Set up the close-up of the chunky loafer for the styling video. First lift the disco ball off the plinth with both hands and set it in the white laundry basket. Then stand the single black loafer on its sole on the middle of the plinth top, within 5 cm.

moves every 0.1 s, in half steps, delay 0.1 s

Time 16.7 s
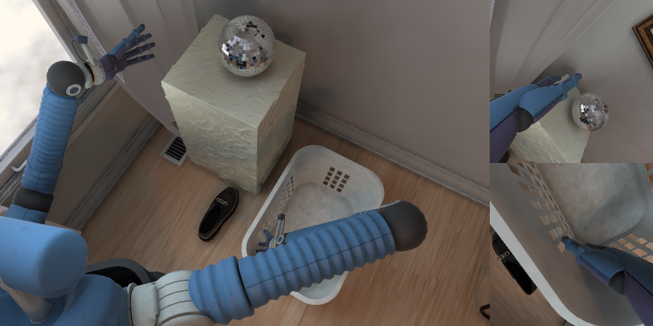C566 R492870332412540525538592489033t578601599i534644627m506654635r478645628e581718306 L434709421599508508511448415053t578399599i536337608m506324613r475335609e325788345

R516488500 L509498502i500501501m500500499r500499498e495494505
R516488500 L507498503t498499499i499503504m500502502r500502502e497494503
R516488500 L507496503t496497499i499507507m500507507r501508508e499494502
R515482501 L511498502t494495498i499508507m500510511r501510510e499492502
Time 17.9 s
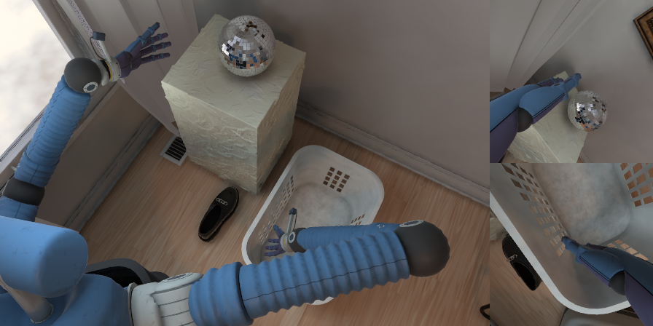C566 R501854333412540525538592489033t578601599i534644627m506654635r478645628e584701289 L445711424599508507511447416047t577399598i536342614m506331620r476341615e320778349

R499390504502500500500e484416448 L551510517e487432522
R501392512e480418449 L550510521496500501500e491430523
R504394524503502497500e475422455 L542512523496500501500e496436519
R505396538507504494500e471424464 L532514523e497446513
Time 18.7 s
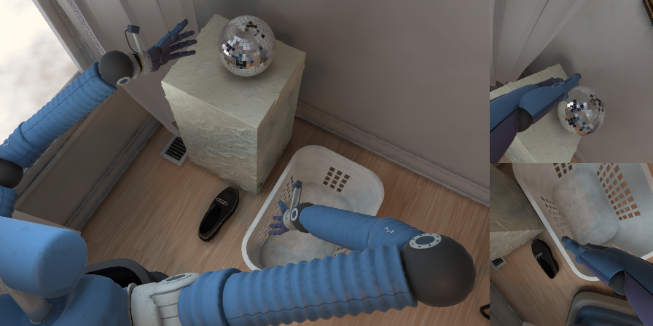C566 R503810344415544529544589492033t578601599i534644627m506654635r478645628e571661272 L462717433599508508511444418047t578399598i536342614m506331620r476341615e316755356

R507410564509504494500 L500494498500500500500
R505412565508504492500
R503414565506504492500
R499414568507504494500
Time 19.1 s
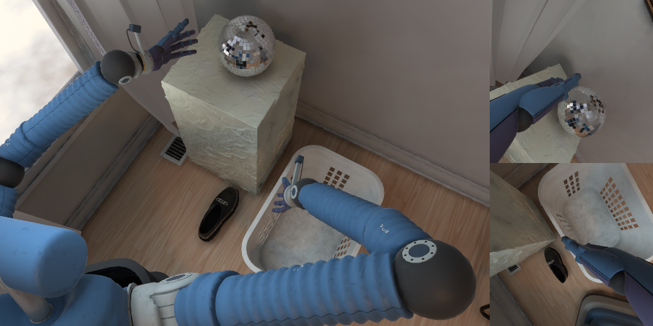C566 R505792358419547534549587496033t578601599i534644627m506654635r478645628e564650268 L462717434599508508511443418047t578399598i536342614m506331620r476341615e316754356

R499414568507502494500
R499416568507502494500
R498416568507504494500e494496501
R493416567507504494500e502504501
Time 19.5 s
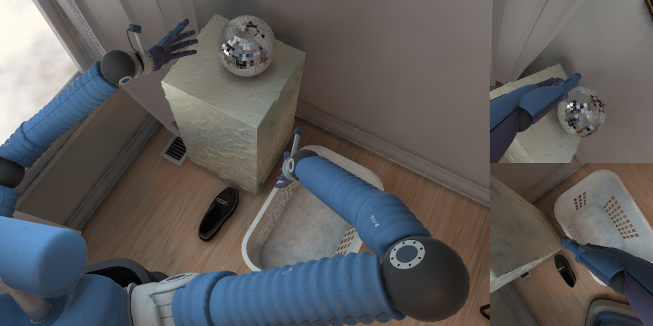C566 R505774373422550537553585498033t578601599i534644627m506654635r478645628e557642267 L462717434599508508511443418047t578399598i536342614m506331620r476341615e316754356

R493414567506504492500e500500510
R491414568506504492500e505506513
R489414568508504492500e506508519
R489416568509502494500e512516524
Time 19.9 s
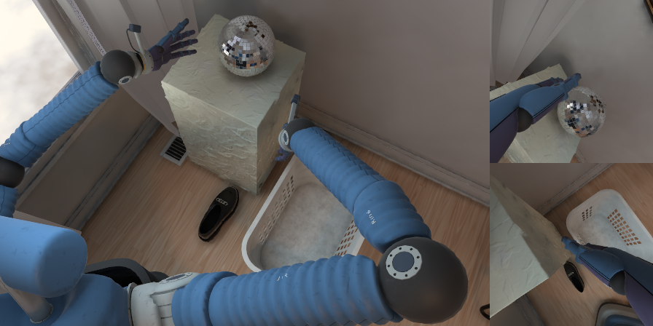C566 R504755391427553542559581500033t578601599i534644627m506654635r478645628e556641267 L462717434599508508511443418047t578399598i536342614m506331620r476341615e316755356

R487414567509502494500e505506530
R484416565506504492500e504508536
R483414566506504492500e505510540
R483416566508504492500e492496545
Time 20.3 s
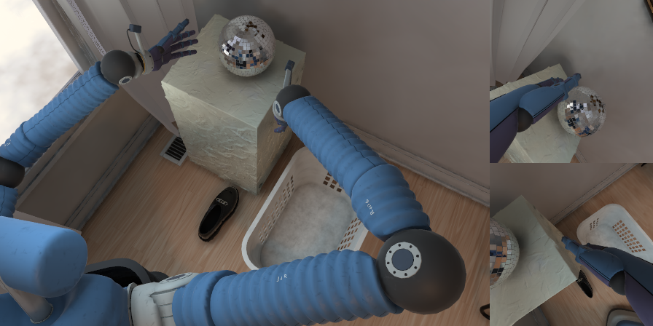C566 R502739404430555546563578503033t578601599i534644627m506654635r478645628e556641270 L462717434599508508511443418047t578399598i536342614m506331620r476341615e316755356

R481414566510504491500e480482548
R478414565510504491500e491498551
R481418566510506489500e486496553
R481422568510506489500e483494557
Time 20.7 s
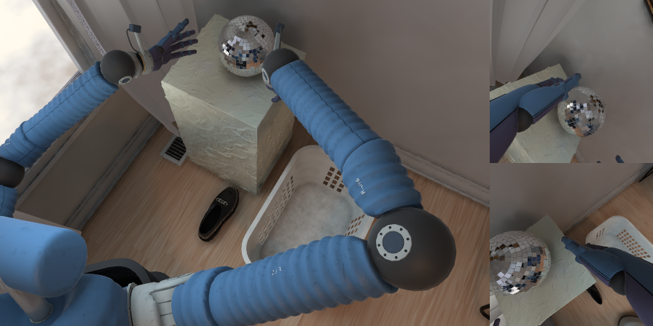C566 R498722419435557551568573505033t578601599i534644627m506654635r478645628e554639278 L462717434599508508511443418047t578399598i536342614m506331620r476341615e316754356

R479428567510506489500e483496557
R485442559512506489500e482494554
R494466546510504491500e495510550
R501488533505502495500e512524542
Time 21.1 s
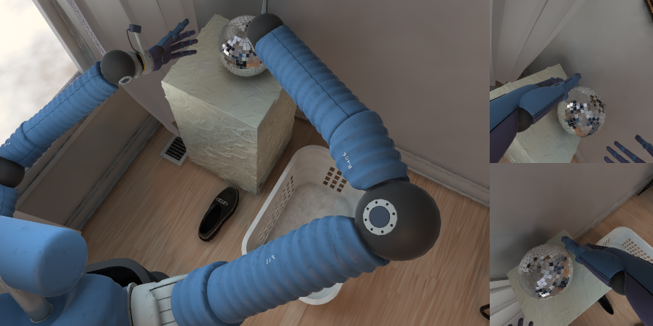C566 R495707435444559558575565507033t578601599i534644627m506654635r478645628e549637289 L462717434599508508511443418047t578399598i536342614m506331620r476341615e316754356

R507504519
hold
hold
hold
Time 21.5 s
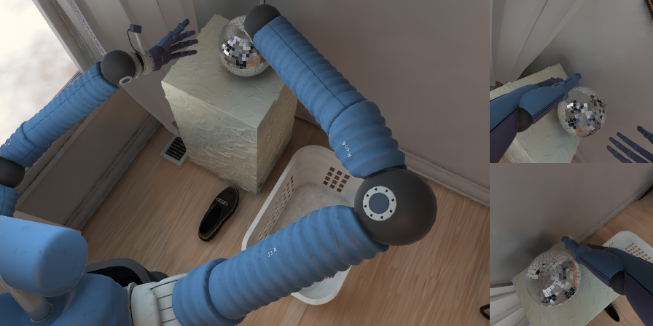C566 R496708439445559559576565507033t578601599i534644627m506654635r478645628e551640292 L462717434599508508511443418047t578399598i536342614m506331620r476341615e316754356

hold
hold
hold
R501496498 L501496498
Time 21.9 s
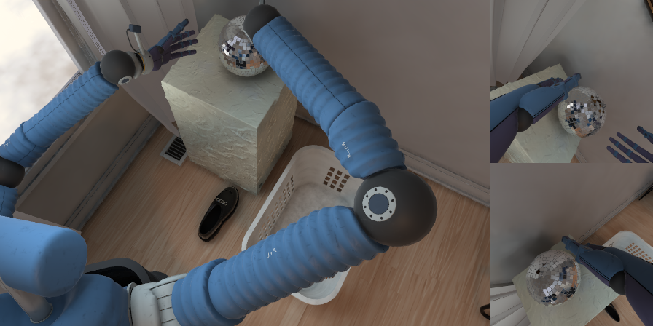C566 R496708439445559559576565507033t578601599i534644627m506654635r478645628e551640292 L462717434599508508511443418047t578399598i536342614m506331620r476341615e316754356

L501496498
hold
hold
hold
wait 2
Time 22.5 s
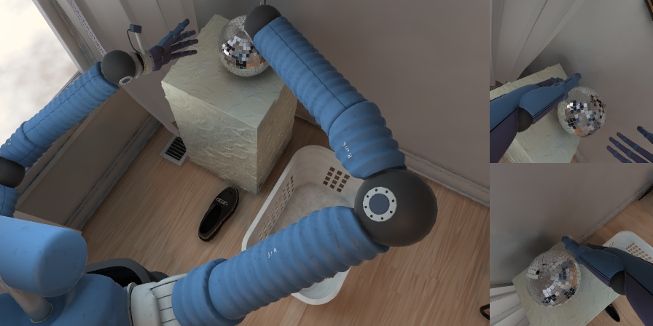C566 R496708439445559559576565507033t578601599i534644627m506654635r478645628e551640292 L462717434599508508511443418047t578399598i536342614m506331620r476341615e317755356

R505510503 L504500501e505494503
R511526510 L512504506e503482505
R519548518 L519510510e506472507
R524560523 L522512515e506464507
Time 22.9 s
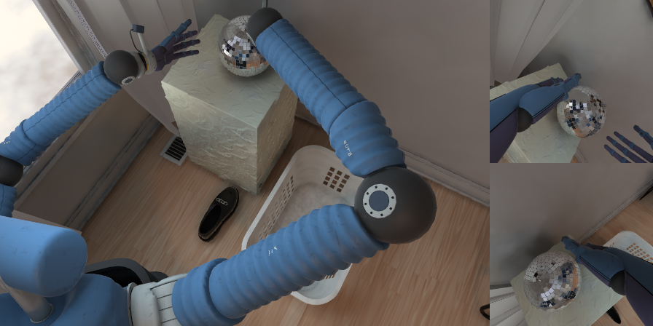C566 R498712441445559559576565507033t578601599i534644627m506654635r478645628e551641293 L464719435599508508511443418047t578399598i536342614m506331620r476341615e316752357

R525564527 L524510515e508458508
R523566529 L526512513e512458507
R512564532 L527510512e516456508
R502560536 L529508510e520456508
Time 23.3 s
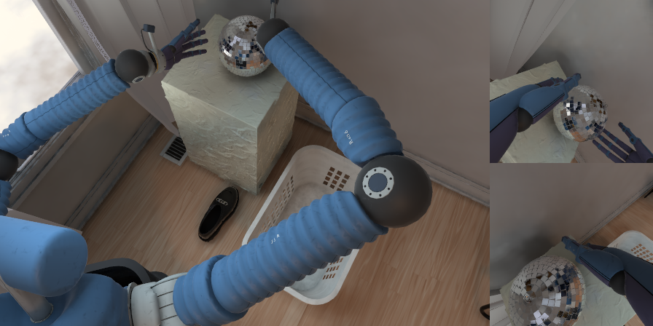C566 R503727447444559559576565507033t578601599i534644627m506654635r478645628e553646301 L470722439599508508511443418047t578399598i536342614m506331620r476341615e317743358

R492550535 L525506509e522466507
R483536531 L520502506e522474505
R477520524 L517500502e519480504
R475506518 L515496501e519480504
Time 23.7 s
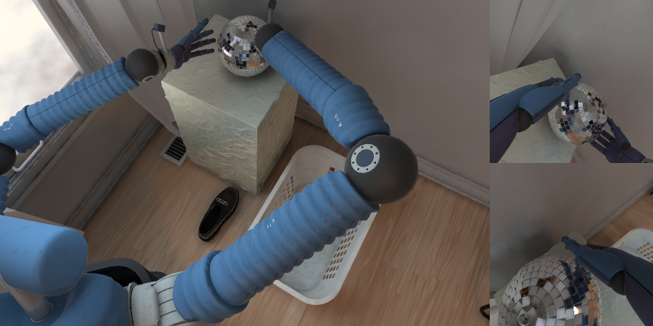C566 R501738455444559559576565507033t578601599i534644627m506654635r478645628e551648311 L475724441599508508511443418047t578399598i536342614m506331620r476341615e320735359

R479502509 L516496498e519478504
R480500503 L516496496e517478502
R482496500 L515496494e517478502
R484494500 L513494495m499501502e517480502
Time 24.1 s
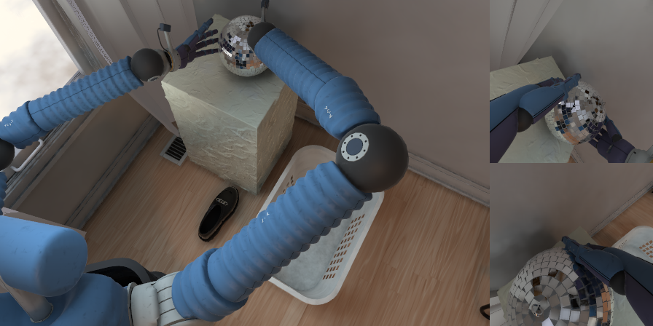C566 R497739457445559559576565507033t578601598i534644627m506654635r478645628e547647316 L479724441599508508512443418048t578399598i536342614m506329618r476340615e322729360

R485498499 L513494495e517480502
R487498499 L513494495m500506507r501502504e515484503
R489500498 L511494493m500508510e515494503
R491500498 Lm501510512r502506507
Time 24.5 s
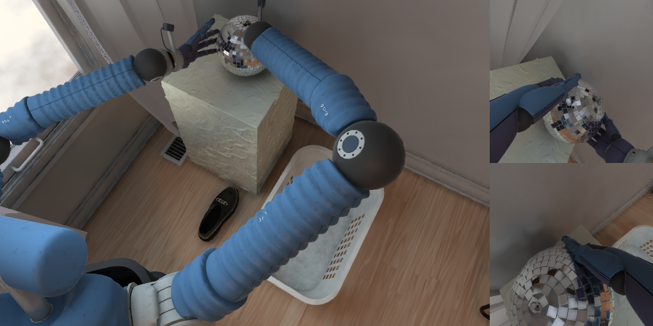C566 R495739457445559559576564507033t578601598i534644627m506654635r478645628e546646316 L480724441599510510514443419051t578399598i536342614m505324613r475336610e323723360

Lm500511513
Rm499499500 Lm501512514r502505505
Rt498499501 Lm501513513
Ri500499501 Lm501512513
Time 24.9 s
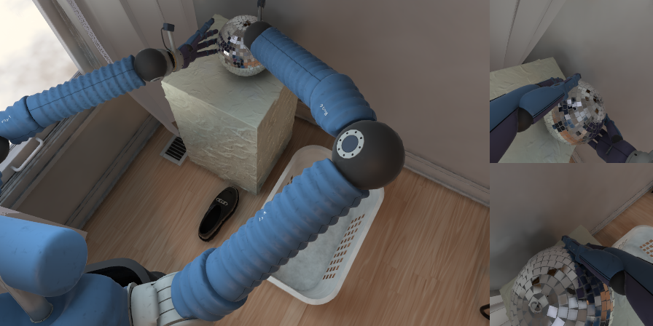C566 R495739457445559559576564507032t578601598i534644626m506654635r478645628e545646316 L480725441599511511515443419049t578399598i536342614m505327617r475339614e323721360

Lm501513513
Rt499499502 Lm502513513r503502501
Rt498500502 Lm502514513r503502501
Lm502515513r503500499
